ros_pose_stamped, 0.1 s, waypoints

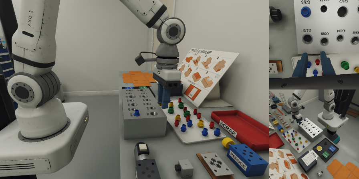R 484 -42 913, -1 0 -100, -11 99 0, 27. Base. Camera 350 -456 1114, 8 94 -34, 100 -8 1
pose: {position: {x: 0.4838, y: -0.0423, z: 0.9131}, orientation: {x: 0.057, y: -0.998, z: 0.001, w: 0.007}}
gripper: {position: 0.0266}
base: {forward: 0.0000, left: 0.0000, turn_left: 0.000}

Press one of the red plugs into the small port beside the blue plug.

pose: {position: {x: 0.5449, y: -0.0303, z: 0.8667}, orientation: {x: 0.099, y: -0.995, z: 0.000, w: 0.002}}
